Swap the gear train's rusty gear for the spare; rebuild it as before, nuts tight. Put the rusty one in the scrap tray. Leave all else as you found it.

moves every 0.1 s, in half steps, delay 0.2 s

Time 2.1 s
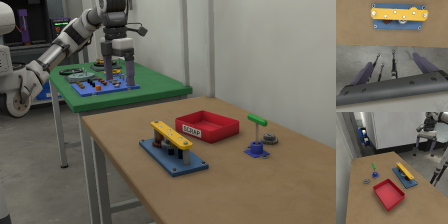C518 R462569537499600500563501422110e416538609

hold
B500499500
B500496500
B500492500
B501488500
B501484500
B501479500
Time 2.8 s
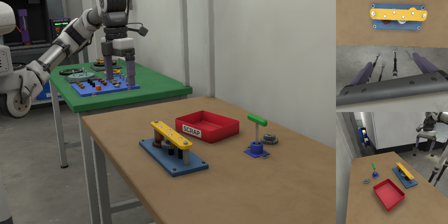C518 R463569535499600500563501422110e417538608

B501476499
B501473499
B502470500
B502466500
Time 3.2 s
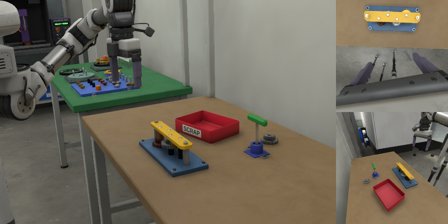C518 R469569529499600500563501422110e423538602

B502464499
B502461499
B502460500
B502458500
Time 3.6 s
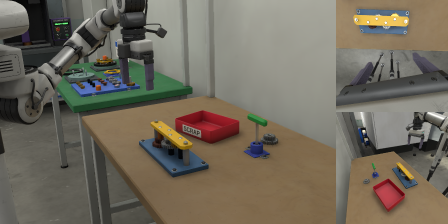C518 R478569519499600500563501422110e433538591

B502457499
B502455499
B502455499
B502455500
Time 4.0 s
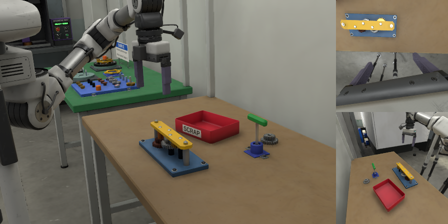C518 R490569505499600500562501422110e444538578

B502455500
B502455500
B502456499
B502458499
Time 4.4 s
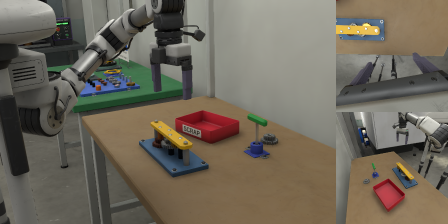C518 R502569490499600500562501422110e457538563

B502459499
B502461500
B502464500
B502467499
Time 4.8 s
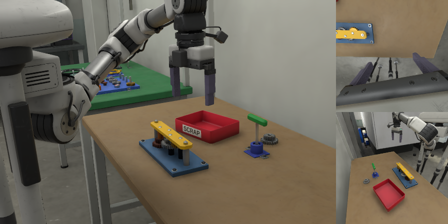C518 R515569476499600500562501422110e470538549

B502469499
B501472500
B501475500
B501479500
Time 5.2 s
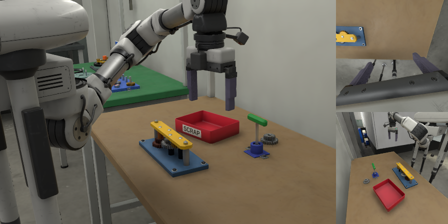C518 R524569465499600500562501422110e479538538

B501483500
B501488500
B500492499
B500496500
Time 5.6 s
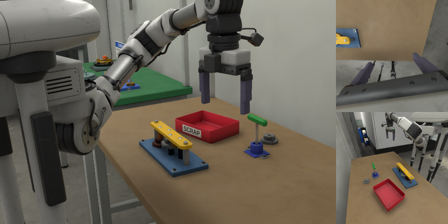C518 R531569458499600500562501422110e485538531

hold
hold
hold
hold
